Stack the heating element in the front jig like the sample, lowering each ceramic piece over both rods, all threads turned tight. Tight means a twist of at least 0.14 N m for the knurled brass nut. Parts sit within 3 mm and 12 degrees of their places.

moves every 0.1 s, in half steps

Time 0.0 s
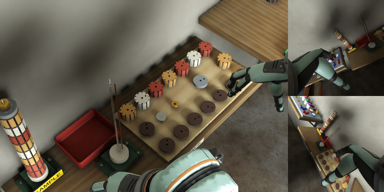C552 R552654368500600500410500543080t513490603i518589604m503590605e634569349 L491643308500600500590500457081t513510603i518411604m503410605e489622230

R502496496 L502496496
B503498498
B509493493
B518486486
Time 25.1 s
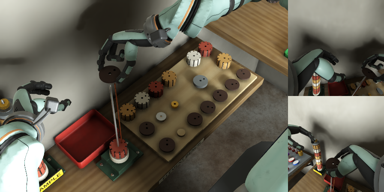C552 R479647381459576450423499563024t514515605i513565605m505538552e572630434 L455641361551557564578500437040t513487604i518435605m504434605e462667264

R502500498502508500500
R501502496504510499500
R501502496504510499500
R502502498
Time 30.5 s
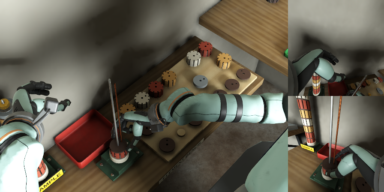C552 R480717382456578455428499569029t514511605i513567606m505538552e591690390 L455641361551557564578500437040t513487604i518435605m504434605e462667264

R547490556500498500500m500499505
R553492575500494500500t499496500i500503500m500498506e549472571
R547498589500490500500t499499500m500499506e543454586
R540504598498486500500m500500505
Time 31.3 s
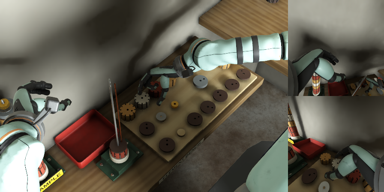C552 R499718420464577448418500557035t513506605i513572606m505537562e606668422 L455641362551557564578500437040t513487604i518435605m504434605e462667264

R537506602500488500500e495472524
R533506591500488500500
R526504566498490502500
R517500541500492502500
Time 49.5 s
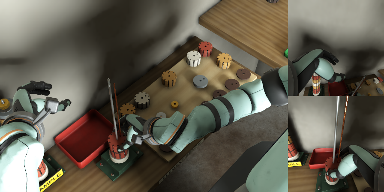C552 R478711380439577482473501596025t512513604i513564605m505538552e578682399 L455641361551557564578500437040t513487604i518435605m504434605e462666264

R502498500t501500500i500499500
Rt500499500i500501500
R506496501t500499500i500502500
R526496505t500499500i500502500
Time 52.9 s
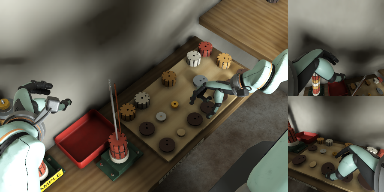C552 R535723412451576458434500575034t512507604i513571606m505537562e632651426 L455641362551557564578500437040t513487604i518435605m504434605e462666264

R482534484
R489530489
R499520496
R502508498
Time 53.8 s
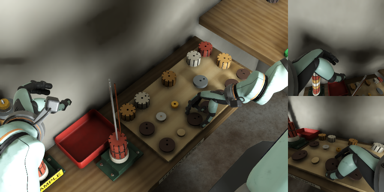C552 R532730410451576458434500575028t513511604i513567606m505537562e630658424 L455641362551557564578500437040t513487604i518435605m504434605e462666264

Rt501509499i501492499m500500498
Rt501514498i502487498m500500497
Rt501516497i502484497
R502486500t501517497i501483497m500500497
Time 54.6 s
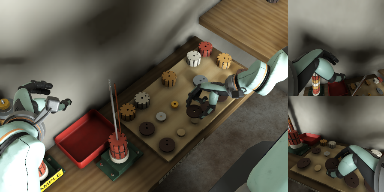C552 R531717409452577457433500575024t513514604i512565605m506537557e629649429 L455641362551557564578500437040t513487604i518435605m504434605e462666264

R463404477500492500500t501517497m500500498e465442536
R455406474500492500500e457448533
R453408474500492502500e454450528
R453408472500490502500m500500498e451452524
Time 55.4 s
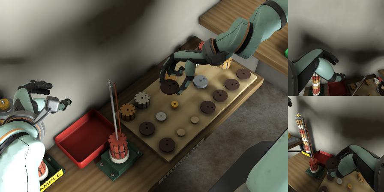C552 R511677398458577452424500565024t513514604i512565605m506537553e609625440 L455641362551557564578500437040t513487604i518435605m504434605e462667264

R451408474498492502500e447440507
R453408474500490502500e447440501
R453408472500490500500e448440497
R450412469500492500500e442440493
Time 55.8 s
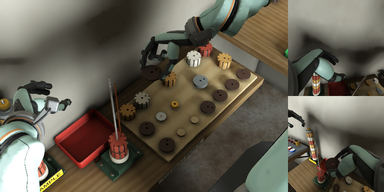C552 R501660393461577449420500560024t513514604i512565605m506537553e597612441 L455641362551557564578500437040t513487604i518435605m504434605e462667264

R444418467500492502500e437448488
R436442462500494502500
R425474458
R432500463
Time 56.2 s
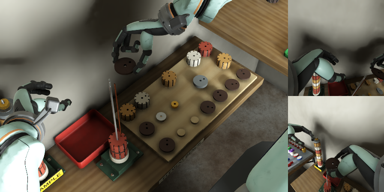C552 R487645385464576447417500556024t513514604i512565605m506537553e580604437 L455641361551557564578500437040t513487604i518435605m504434605e462667264

R455514474
R480512485
R497504496
hold
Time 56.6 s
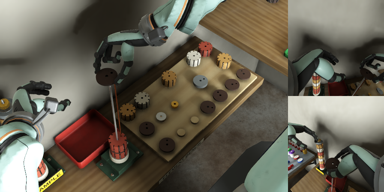C552 R478648380463576447417500556024t513514604i512565605m506537553e573607435 L455641361551557564578500437040t513487604i518435605m504434605e462667264

R504498501
hold
hold
hold
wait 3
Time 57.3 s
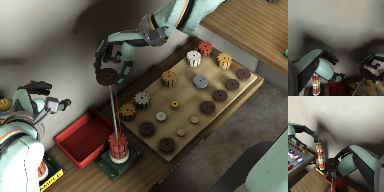C552 R478648380463576447418499557024t513514604i512565605m506537553e573607435 L455641361551557564578500437040t513487604i518435605m504434605e462667264

R506496501
hold
hold
hold
R504498499500496500500t500517497m500501499
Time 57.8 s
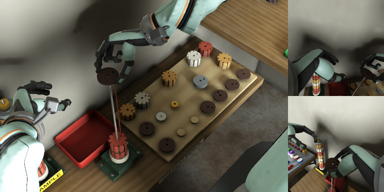C552 R478648380463576447418500557024t513514604i512565605m506537553e573607435 L455641361551557564578500437040t513487604i518435605m504434605e462667264

R506498499502492500500
R506496501504492501500
R506496501504492501500
R504500499502494500500
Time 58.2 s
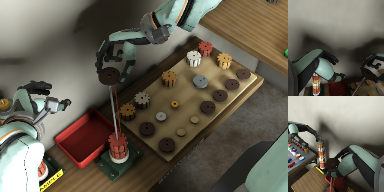C552 R479648380466577446414498551024t512514604i512565605m506538552e574606435 L455641361551557564578500437040t513487604i518435605m504434605e462667264

R504504499
R504506501
R502506500
R502506498
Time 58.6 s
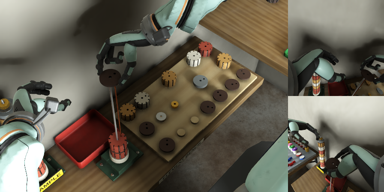C552 R479649380467577446414498551024t512514604i512565605m506538552e574608436 L455641361551557564578500437040t513487604i518435605m504434605e462667264

R502506498
R502496500
R502494498
hold
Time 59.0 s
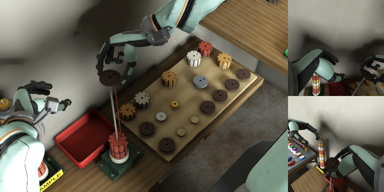C552 R479649381467577446414498551024t512514604i512565605m506538552e574608436 L455641361551557564578500437040t513487604i518435605m504434605e462667264

R502498498
hold
hold
R502490498
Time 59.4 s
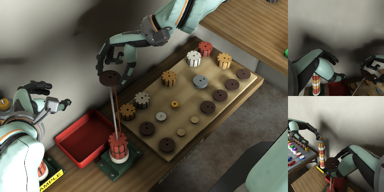C552 R479649380467577446414498551024t512514604i512565605m506538552e574608436 L455641361551557564578500437040t513487604i518435605m504434605e462667264

R502482498
hold
hold
hold
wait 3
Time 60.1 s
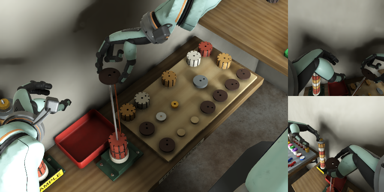C552 R479648380467577446414498551024t512514604i512565605m506538552e574606435 L455641361551557564578500437040t513487604i518435605m504434605e462667264

hold
R502496498504500497500
R500498498513500492500
R498502498515502492500
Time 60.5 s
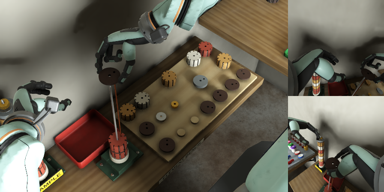C552 R479648380470582451414498551024t512514604i512565605m506538552e572604434 L455641361551557564578500437040t513487604i518435605m504434605e462667264

R500506498
R502508498
R504508501
R504506501
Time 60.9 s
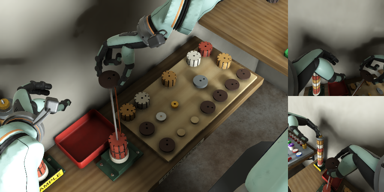C552 R479650380470583453414498551024t512514604i512565605m506538552e571604434 L455641361551557564578500437040t513487604i518435605m504434605e462667264

hold
R502500498
Rt502517497
hold
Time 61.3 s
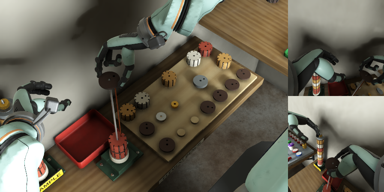C552 R479651380470583453414498551024t512514604i512565605m506538552e571605434 L455641361551557564578500437040t513487604i518435605m504434605e462667264

R504500501
R504512501
R502522498
R502526498
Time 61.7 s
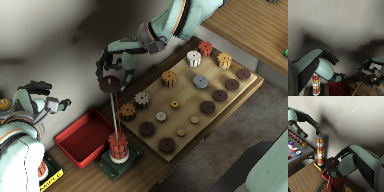C552 R479655380470583453414498551024t512515605i512565605m506538552e570607434 L455641361551557564578500437040t513487604i518435605m504434605e462667264

R502534500
R502556500
R502578500
R504588501e498568498
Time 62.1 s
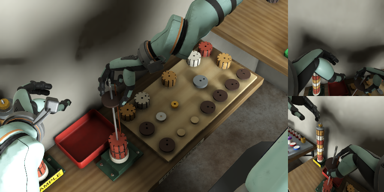C552 R479669380470583453414498551024t512515605i512565605m506538552e570618434 L455641361551557564578500437040t513487604i518435605m504434605e462667264

R504592501e499570494
R502594500e499574490
R502594498e502574486
R502594500
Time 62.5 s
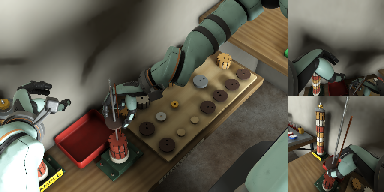C552 R479691380470583453414498551024t512515605i512565605m506538552e570634432 L455641361551557564578500437040t513487604i518435605m504434605e462666264

R502588500
R504574501
R504554501
R502534500
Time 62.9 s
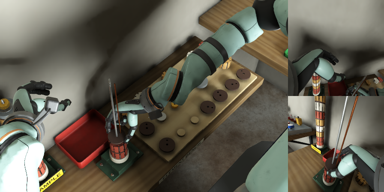C552 R479707380470583453414498551024t512515605i512565605m506538552e571647428 L455641361551557564578500437040t513487604i518435605m504434605e462667264

R502518498
hold
R502498500
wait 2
Rt501512498i502488498
R502500500t500503500i500497500
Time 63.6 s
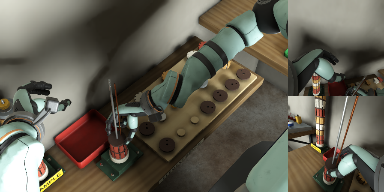C552 R479708380470583453414498551024t513514605i512565605m506538552e571649427 L455641361551557564578500437040t513487604i518435605m504434605e462667264

Rt500499500i500501500
R504498502t499499500
R512496518t499499500i500502500e509486511
R524496535t500498500i500502500
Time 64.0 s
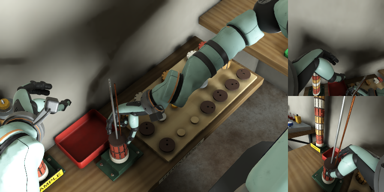C552 R479708381470583453414498551027t513512605i512567605m506538552e572648428 L455641361551557564578500437040t513487604i518435605m504434605e462667264

R530500552500508500500t500494500i500506500m500499502
R533506561500518500500i500504500m500499506
R526510552500526500500m500499507
R515512540500532500500m500499506
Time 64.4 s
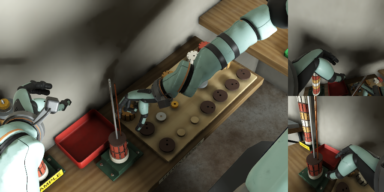C552 R485710394465583457421499561034t513507605i512571605m506537557e581649431 L455641362551557564578500437040t513487604i518435605m504434605e462667264

R510512534500536500500m500500505e516532488
R506514529500536500500
R507514527500536500500
R508514529500536498500
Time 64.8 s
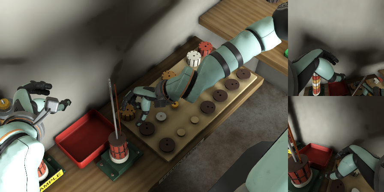C552 R486713402455583467440499580035t513507605i512571605m506536562e585657428 L455641361551557564578500437040t513487604i518435605m504434605e462667264

R508514529500534498500
R507512527502534500500e498528482
R506512529502536500500
R506514529500536500500
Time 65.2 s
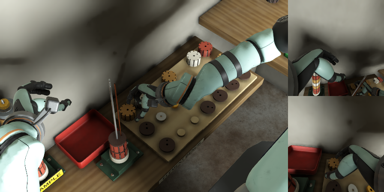C552 R488717409448583480464500593035t513506605i512571605m506537562e585663424 L455641361551557564578500437040t513487604i518435605m504434605e462667264

R505512527500534500500e498536469
R505512525500532498500e499542464
R506508519500524500500e500536468
R505504511502514500500e501524476
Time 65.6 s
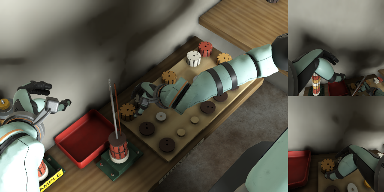C552 R488720414446584491485501599035t513506605i512571605m506537562e585671417 L455641361551557564578500437040t513487604i518435605m504434605e462667264

R503500504502508500500
R502498502
hold
hold
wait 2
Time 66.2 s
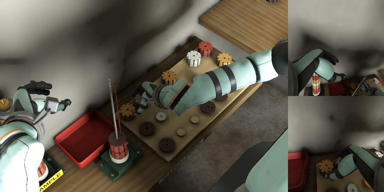C552 R488721416446584495490500599035t513506605i512571605m506537562e585673415 L455641361551557564578500437040t513487604i518435605m504434605e462667264

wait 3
R500498498
hold
hold
R502496500
hold
R498498500
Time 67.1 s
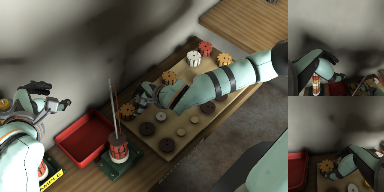C552 R488721416446584495490500599035t513506605i512571605m506537562e585673415 L455641361551557564578500437040t513487604i518435605m504434605e462667264

R484510500
R472522498
R480528499
R494528499
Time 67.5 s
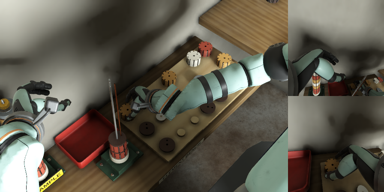C552 R483726416446584495490500599035t513506605i512571605m506537562e581674412 L455641361551557564578500437040t513487604i518435605m504434605e462667264

R502516500
R504502501
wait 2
Rt500502500i501498500
Rt500508500i501492500
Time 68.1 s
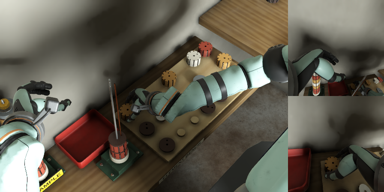C552 R483728415446584495490500599034t513507605i512571605m506537562e580674412 L455641361551557564578500437040t513487604i518435605m504434605e462667264

Rt500501500i500499500
Rt500505500i500495500m500500499
Rt500510499i500490499m500500497
Rt501517497i502483497
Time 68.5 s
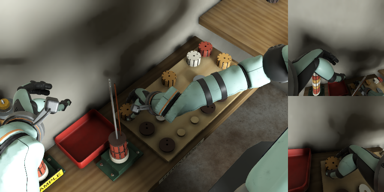C552 R483728416446584495490500599026t513512605i513565605m506537560e580674412 L455641361551557564578500437040t513487604i518435605m504434605e462667264

R502492500m500500497
R502472498t501518497i502483497m500500497e498490512
R502446496
R501418492500498500500m500500497
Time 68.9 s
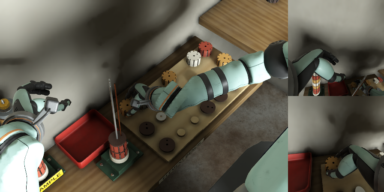C552 R483720415446584495490500599025t513513605i513565605m506537557e581673414 L455641361551557564578500437040t513487604i518435605m504434605e462667264

R500396486500496500500e500480518
R499390480500494500500e493478519
R497390475500492500500m500500498e486480514
R497392473500492500500e483482510
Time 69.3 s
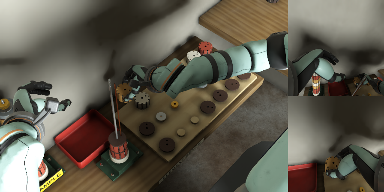C552 R483696410446584492485500599025t513513605i513565605m506537555e580669417 L455641361551557564578500437040t513487604i518435605m504434605e462667264

R497392473500492500500e477478509
R499396476500482500500t502517497m500501499e480470516
R499402478500472500500e486462526
R498416484500466502500e496458532
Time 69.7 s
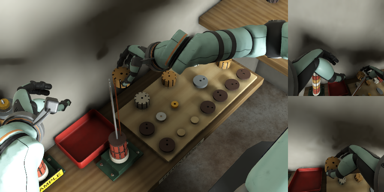C552 R482675405448584483469500595026t513513605i513565605m506538553e576663421 L455641361551557564578500437040t513487604i518435605m504434605e462667264

R500432488500464502500e502458531
R499440490500464500500
R499446490500464500500
R499448490500464502500
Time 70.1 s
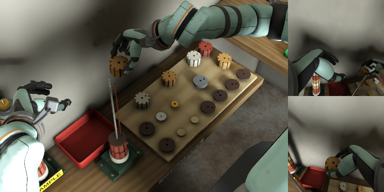C552 R482664403454584471447499585026t513513605i513565605m506538553e577654427 L455641361551557564578500437040t513487604i518435605m504434605e462667264

R499448490500462500500
R499446490500462500500
R499446490500464502500
R500448488498464500500
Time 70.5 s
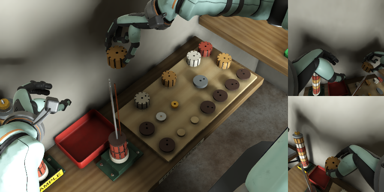C552 R481651400465584458423499563026t513513605i513565605m506538553e577646431 L455641361551557564578500437040t513487604i518435605m504434605e462667264

R500448488500464500500
R498448482500464502500
R496452467500466500500
R492468440500474500500
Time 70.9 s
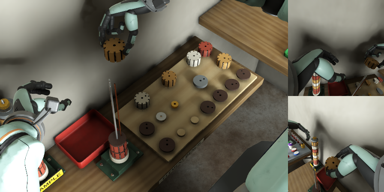C552 R480641393477584451409499541026t513513605i513565605m506538553e574639432 L455641362551557564578500437040t513487604i518435605m504434605e462667264

R488488420500484500500
R493504431
R498512455
R501508480
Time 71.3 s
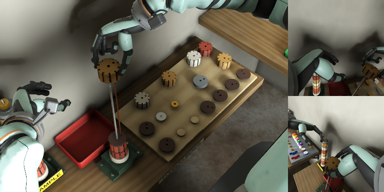C552 R478643381480584450407499537026t513513605i513565605m506538553e567639429 L455641361551557564578500437040t513487604i518435605m504434605e462667264

hold
R504498501
hold
hold
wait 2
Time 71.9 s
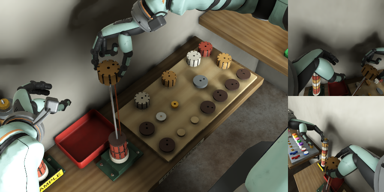C552 R478643380480584449407499537026t513513605i513565605m506538553e567639429 L455641361551557564578500437040t513487604i518435605m504434605e462667264

R502498500500498500500
R500500500502494500500
R500502498
R502506498
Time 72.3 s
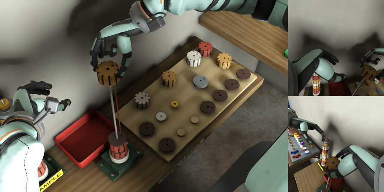C552 R478644380481584450406499534026t513513605i513565605m506538553e566640429 L455641361551557564578500437040t513487604i518435605m504434605e462667264

R504508499
R504506501
R502506500
hold
